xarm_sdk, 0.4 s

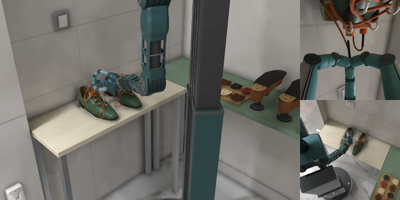R 365 -368 159, 95 -32 -6, 30 80 52, 0, tips 0 -7 137, 7 4 137, -7 4 136. Base. Camera 149 1215 934, -4 -87 -49, -100 5 -1
arm.set_servo_cartesian([364.7, -367.9, 158.5, 96.2, 58.5, 76.8])
arm.set_gripper_position(0)
arm.move_thumb(0.0, -7.3, 137.0)
arm.move_index(7.0, 4.0, 136.8)
arm.move_middle(-6.5, 3.8, 135.6)
base.move(0.0, 0.0, 0.0)

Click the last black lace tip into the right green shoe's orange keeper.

arm.set_servo_cartesian([367.0, -367.4, 158.2, 96.6, 57.6, 77.3])
arm.move_thumb(0.0, 0.6, 131.8)
arm.move_index(-1.9, -0.9, 129.7)
arm.move_middle(0.5, -0.3, 129.6)
base.move(-0.1, 0.0, 0.0)
